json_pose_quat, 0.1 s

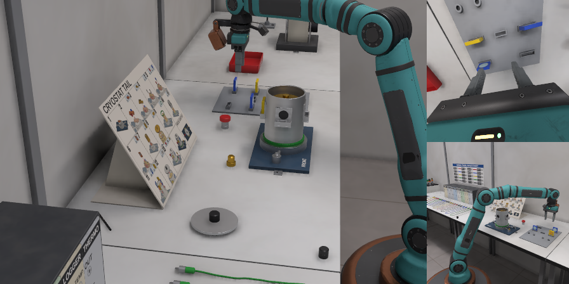R 500 -658 120, 0 0 -100, 35 93 0, 58. Camera 953 1374 827, -16 -89 -44, -99 17 1
{"arm": {"position": [0.500, -0.658, 0.120], "rotation": [0.001, 0.180, 0.984, 0.001], "gripper": 0.058}}

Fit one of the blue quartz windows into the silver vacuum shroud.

{"arm": {"position": [0.495, -0.706, 0.102], "rotation": [0.000, 0.179, 0.984, -0.002]}}
